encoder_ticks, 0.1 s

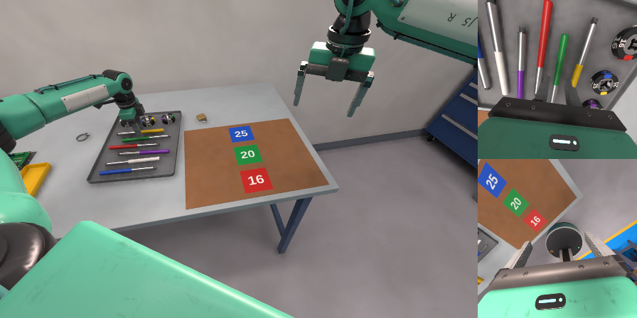R joints 109 16 -89 86 -72 98 -109, 578 4 326, 0 0 -100, 0 -100 0, 110. L joints 80 73 -89 73 90 -80 -60, 574 651 55, 1 0 -100, 86 51 1, 31. Torso joints 613. Camera 129 33 581, 63 25 -74, 37 -93 0
3292,2227,1038,3022,1230,3159,812,110,2956,2879,1033,2876,3068,1137,1368,31,613

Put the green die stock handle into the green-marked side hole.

3292,2227,1038,3022,1230,3159,812,110,2944,2865,1033,2873,3066,1149,1379,31,613
